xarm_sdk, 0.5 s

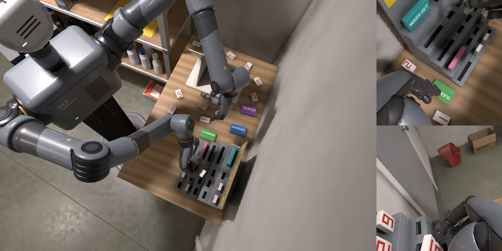R 572 117 194, 78 19 -59, -4 -93 -36, 13, tips 16 26 124, 25 67 125, 6 45 63, -14 43 56. L 414 338 235, -64 -19 -74, -77 16 62, 96, tips 17 13 122, 29 -106 123, 6 -107 125, -18 -107 121. Base. Camera 614 0 1145, -21 22 -95, 72 69 0
right.set_servo_cartesian([572.0, 116.9, 194.1, -148.8, -46.2, -26.0])
right.set_gripper_position(115)
right.move_thumb(15.9, 26.3, 123.6)
right.move_index(25.3, 66.9, 125.0)
right.move_middle(5.6, 44.7, 63.3)
right.move_ring(-13.5, 42.6, 56.1)
left.set_servo_cartesian([414.2, 337.5, 234.6, 140.2, -14.2, -90.0])
left.set_gripper_position(850)
left.move_thumb(16.8, 12.6, 122.0)
left.move_index(29.1, -106.0, 123.5)
left.move_middle(5.6, -106.9, 124.6)
left.move_ring(-18.0, -107.0, 121.0)
base.move(0.0, 0.0, 0.0)

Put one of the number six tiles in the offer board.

right.set_servo_cartesian([615.9, 107.0, 187.3, -161.5, -55.5, -4.2])
right.set_gripper_position(0)
right.move_thumb(18.8, 44.0, 118.8)
right.move_index(24.3, 49.8, 119.3)
right.move_middle(5.6, 44.7, 63.2)
right.move_ring(-13.3, 41.9, 56.7)
left.set_servo_cartesian([414.2, 337.6, 234.6, 140.2, -14.2, -90.0])
base.move(0.1, 0.0, 0.0)
